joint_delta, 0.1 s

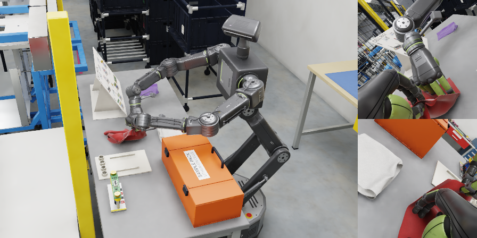R joints 74 12 -81 53 106 -64 -61, 563 9 15, 0 0 -100, -3 100 0, 43, tips 15 17 124, 24 75 125, 6 75 125, -10 40 66, -21 39 59. L joints 78 32 -80 59 130 -59 -69, 601 99 99, 5 -31 -95, -18 93 -31, 0, tips 16 -44 122, 23 -58 124, 7 -56 124, -10 -43 56, -22 -42 51. Torso joints 419. Base. Camera 838 1737 1257, -23 -80 -55, -97 25 3

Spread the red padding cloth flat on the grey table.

R497499499497500500497502t501499500i500502500m500503500r500500500l500500500 L500500500498500499499500t502486494i499508497m499507497r499500500l501501500 B500500500
